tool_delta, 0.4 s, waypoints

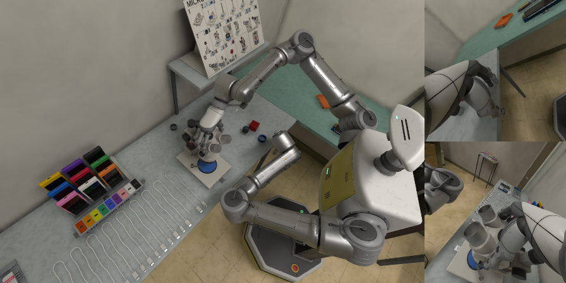R 51 735 491, 11 99 -13, -69 -2 -73, 104, tips 9 -9 132, 26 110 135, 8 110 135, -10 111 132. L 409 939 603, 1 100 2, -40 2 -92, 61, tips 12 -13 134, 26 -90 135, 6 -89 136, -11 -43 71. Base. Camera 995, 6 83 55, 100 -7 0

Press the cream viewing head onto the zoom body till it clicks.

R496498515501501500486t500536502i497473504m498485501r499496501 L499500500500500500499t500500499i500500500r500500501 B500500500
